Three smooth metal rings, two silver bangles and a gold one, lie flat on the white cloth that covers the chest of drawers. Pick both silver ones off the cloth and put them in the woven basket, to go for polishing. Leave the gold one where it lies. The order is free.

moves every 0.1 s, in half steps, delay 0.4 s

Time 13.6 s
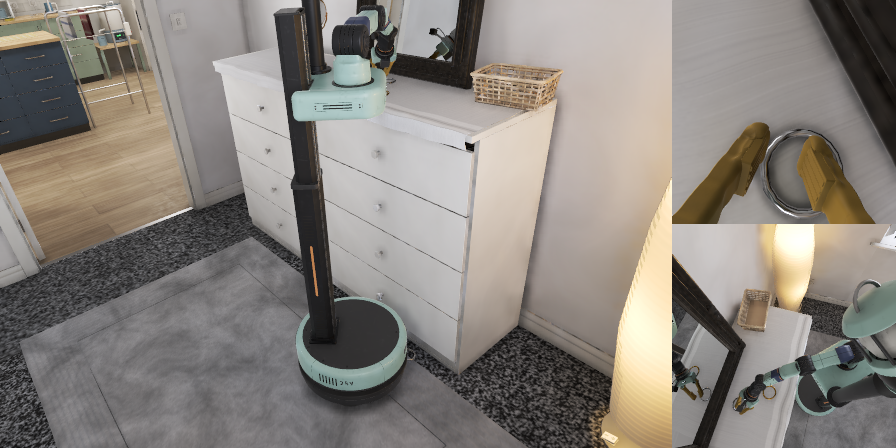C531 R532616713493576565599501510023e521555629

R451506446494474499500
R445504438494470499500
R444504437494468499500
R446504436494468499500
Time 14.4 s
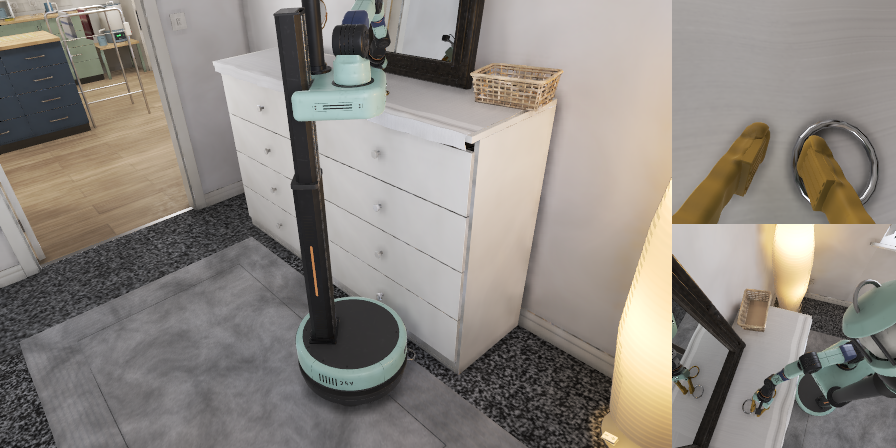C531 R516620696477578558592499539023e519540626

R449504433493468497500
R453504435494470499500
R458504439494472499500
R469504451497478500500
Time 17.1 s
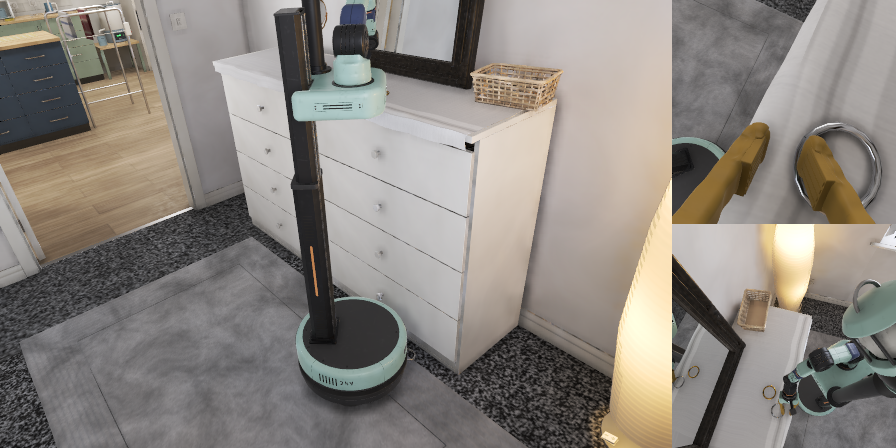C531 R496620669458583537566500575023e514529621

R489504485513494488500
R490506483520494483500
R490508480523494481500
R490510480525494480500
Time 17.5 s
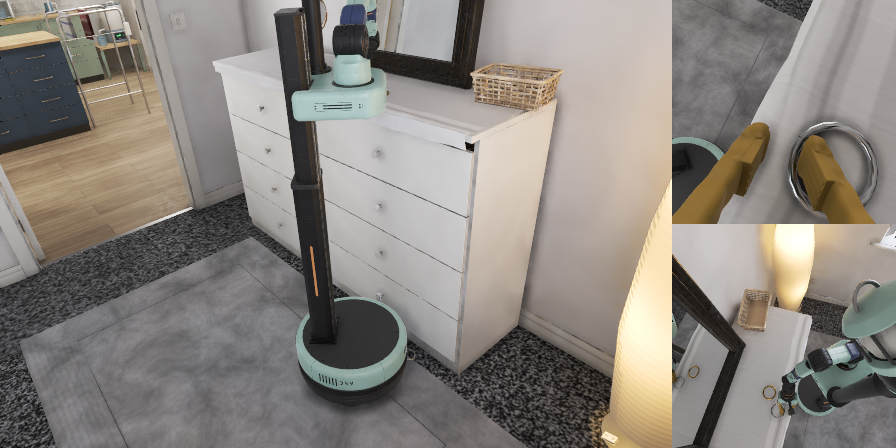C531 R496621669458583537565499576023e514529621

R491512481525494480500
R493512483523494481500
R495512486520496483500
R496510491517496485500
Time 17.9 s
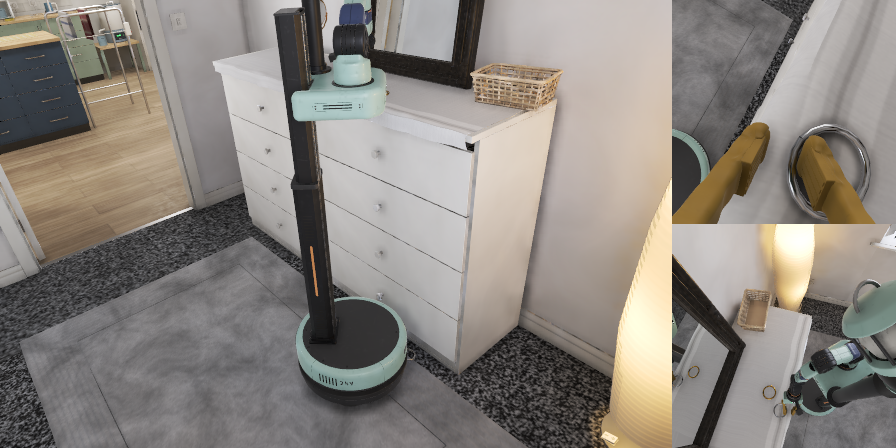C531 R494621665466582547561481577023e510526620

R498508494
hold
R499506498500500500500
hold
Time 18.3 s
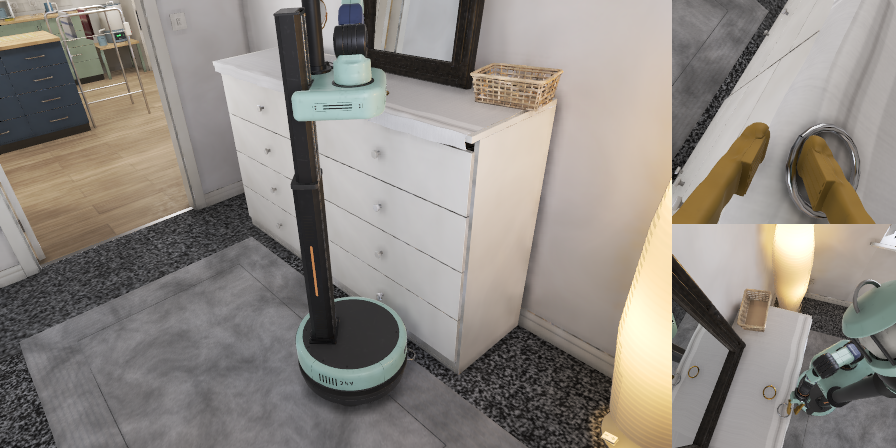C531 R492623662475577559555461574023e506528622

hold
hold
hold
hold
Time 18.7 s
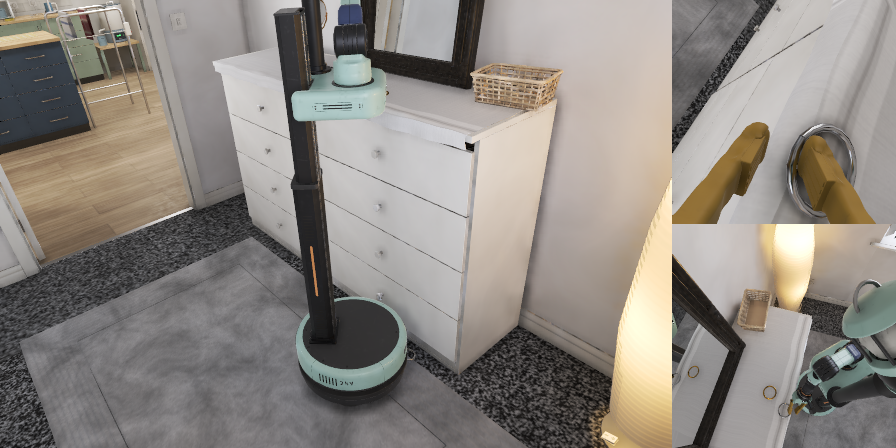C531 R492623662477576561553457573023e506529623

hold
hold
hold
hold
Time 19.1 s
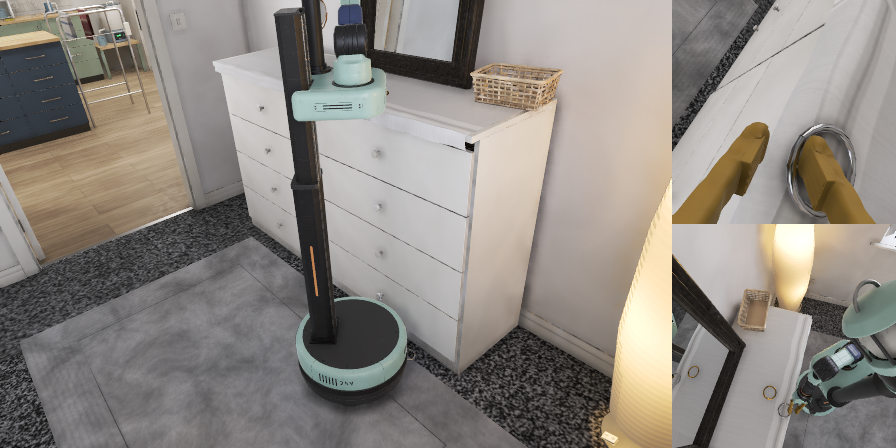C531 R492623662477575561553457573023e506529623

R500504500
R500504500498500501477
hold
R499504498
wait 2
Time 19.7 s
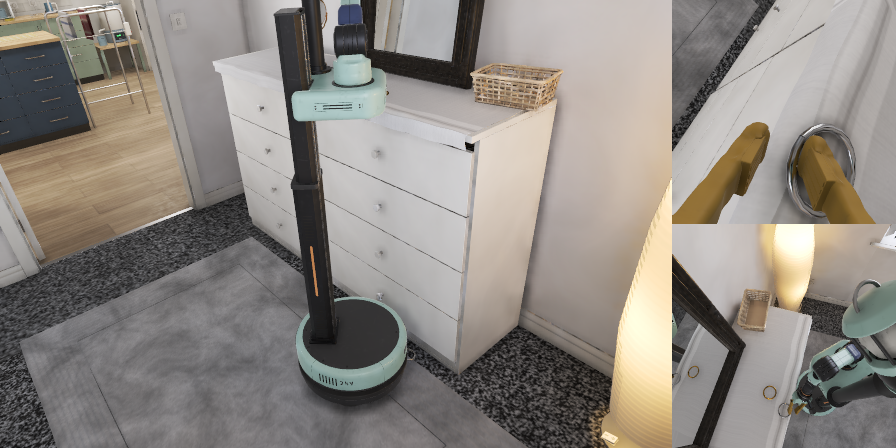C531 R492623662477576561553457573023e506529622

hold
R500502497
R500488497
R506468501498502501500
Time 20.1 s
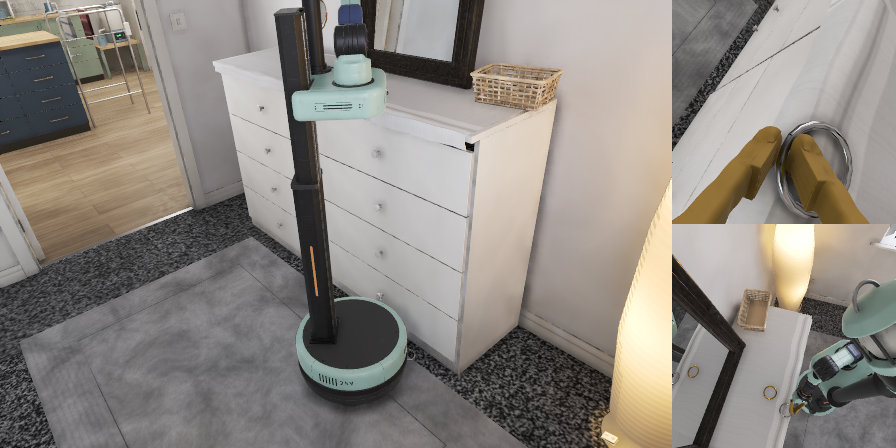C531 R492623662477575561553457573006e506529622

R525448511500510503500
R552440517500520507500
R576446509500528510500
R591458496500532510500
R598468486500534510500
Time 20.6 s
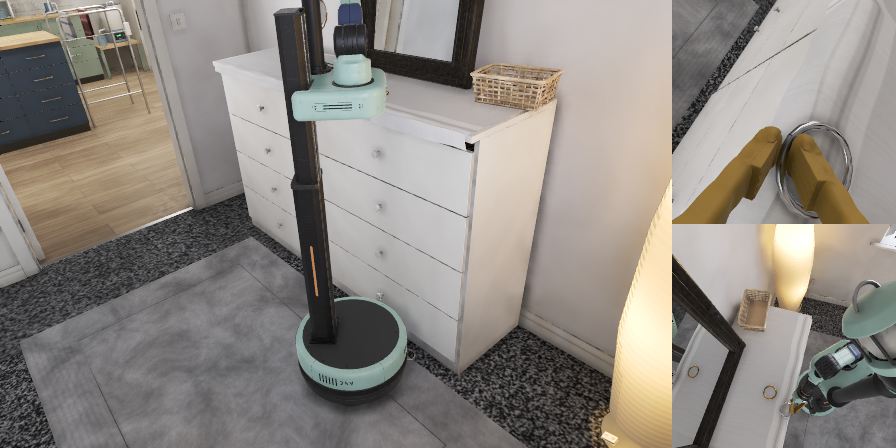C531 R493618662477576561554458573006e507523617

R599472480500536510500
R600474477500538510500
R600474477498538511500
R601476479498538511500
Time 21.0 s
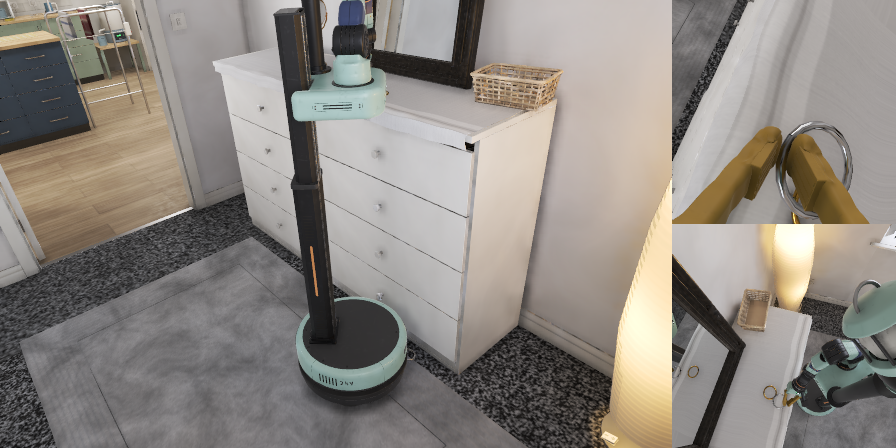C531 R509607663484575565570463561006e515515607

R604476479498540511500
R602476478500540510500
R602478478500542510500
R602480478499542513500
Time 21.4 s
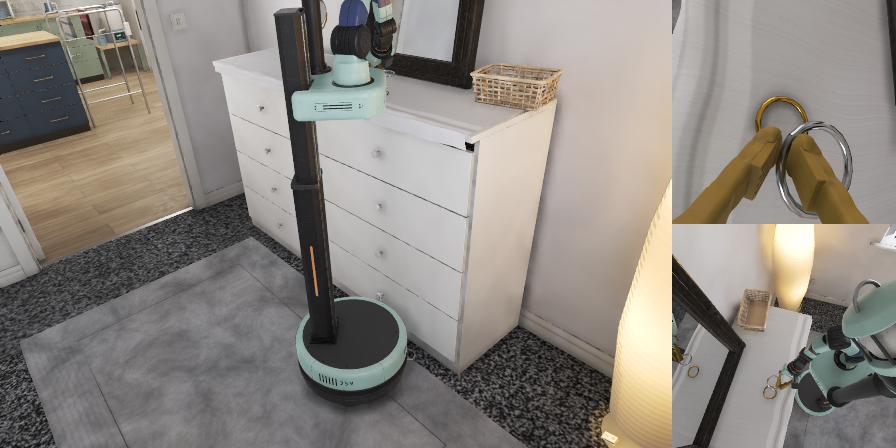C531 R530601658494574567586470541006e521512599

R602480478499540513500
R601482476498540511500
R603482475498542511500
R604484476500542510500
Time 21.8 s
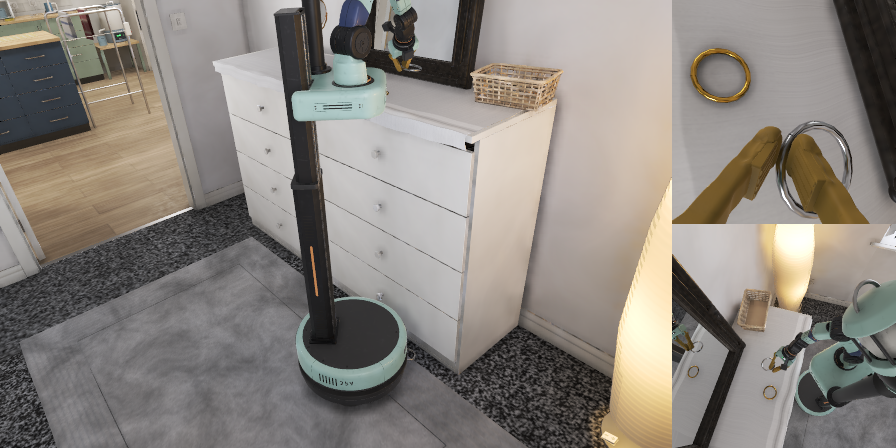C531 R551595653507574567597478514006e525512594

R604486476500540510500
R603486475501538512500
R603488475501538512500
R603488475498538511500
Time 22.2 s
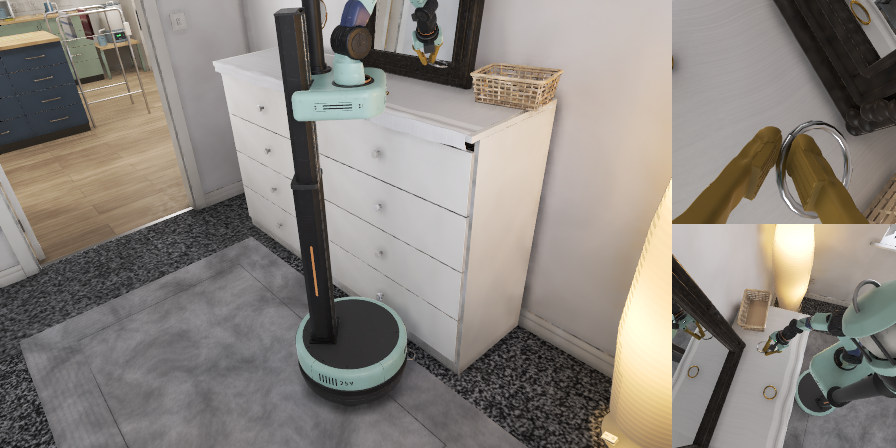C531 R573591648518576562598488486006e530514592

R603490475497536510500
R601490476499534508500
R595494478500532507500
R578498481501526504500
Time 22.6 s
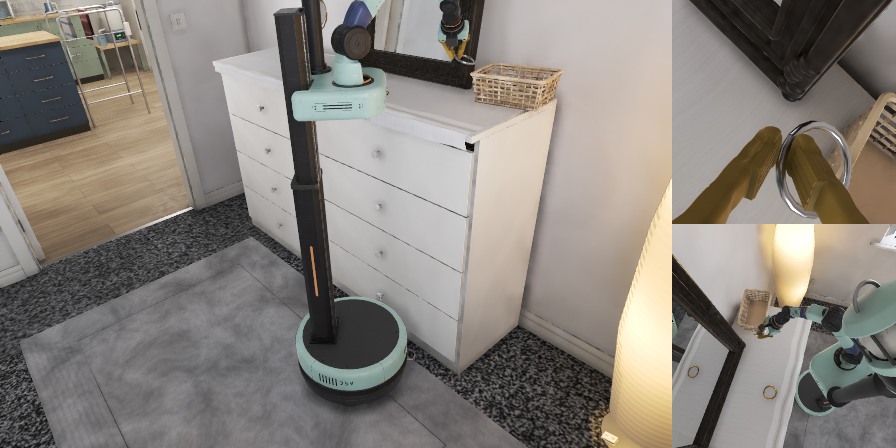C531 R594588643527578556592497461006e538520592

R560504484500518503500
R546506489500512503500
R527506493
hold
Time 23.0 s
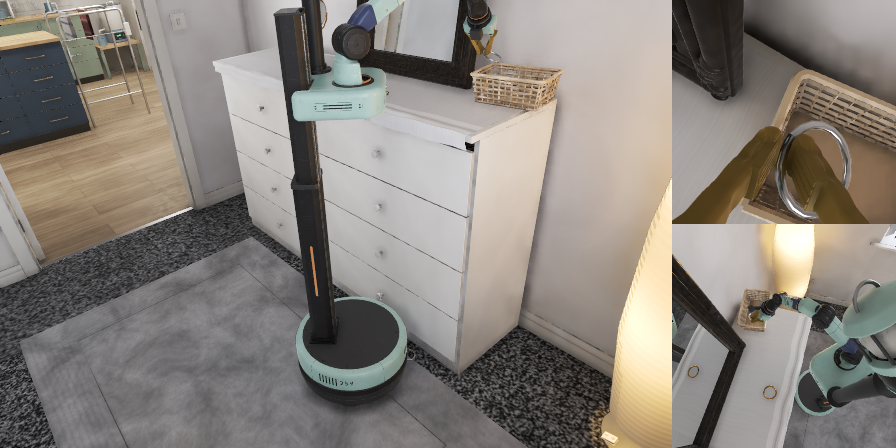C531 R614585638533581549581503441006e548532592

hold
R499502498
hold
hold
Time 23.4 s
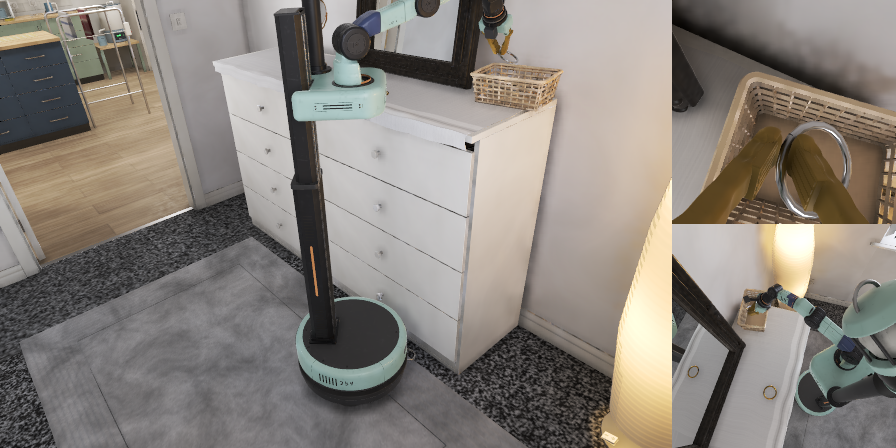C531 R622586636535582546576504435006e553543593

R499532496500502500500
R499562496
R499582496501502502500
R499588498
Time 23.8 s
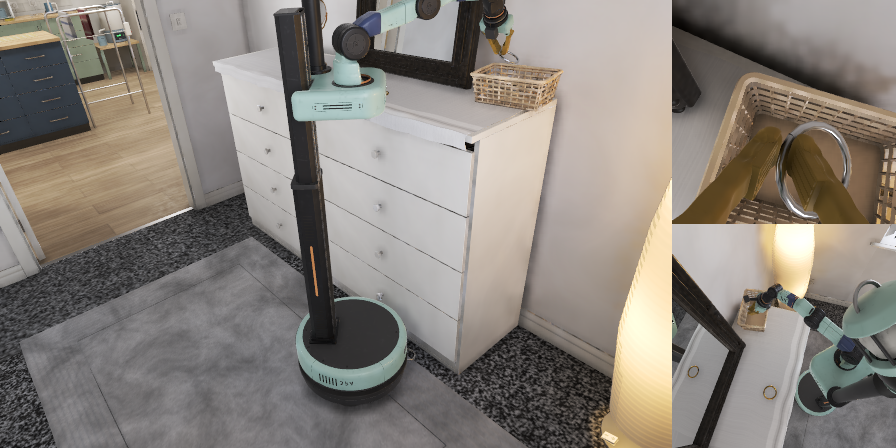C531 R622586636535581546576504435006e553543593

R499586498
R500574500
R499556498
R499540498499500498516
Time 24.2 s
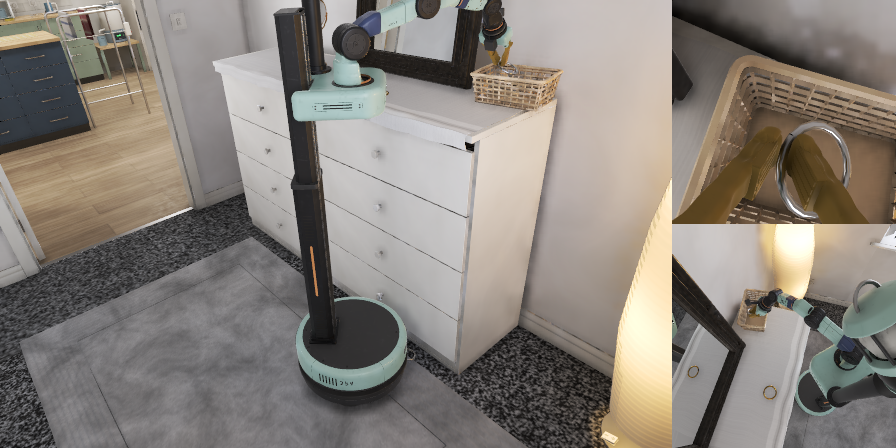C531 R622599635535582546575505434006e554545593

R499522498
hold
hold
hold
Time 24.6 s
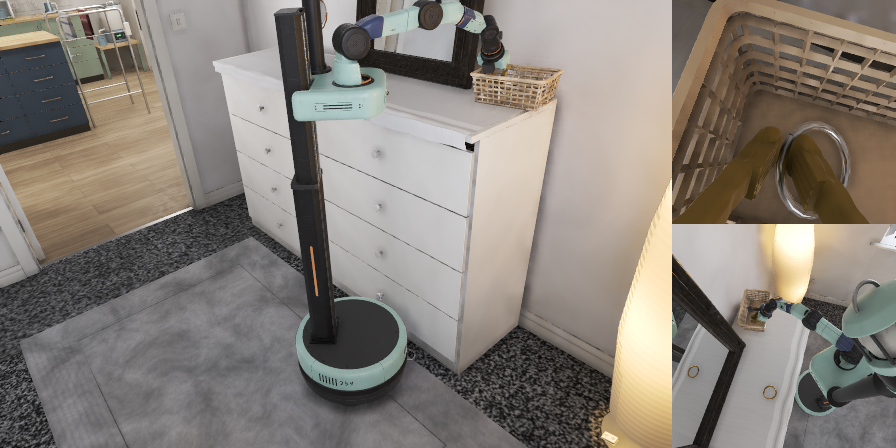C531 R622613635535582546575505434006e555551593

R500502500
hold
hold
R500470500
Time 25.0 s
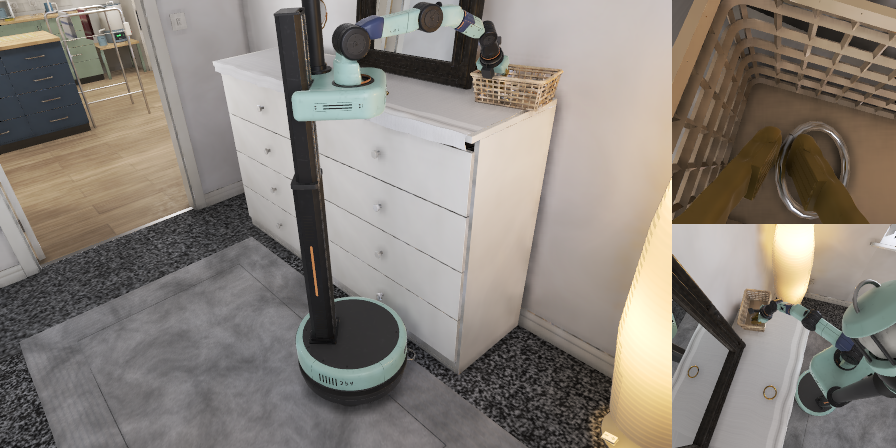C531 R622614635535582546575504434021e555551593

R500436500
R499412498
R498406497
R490404490
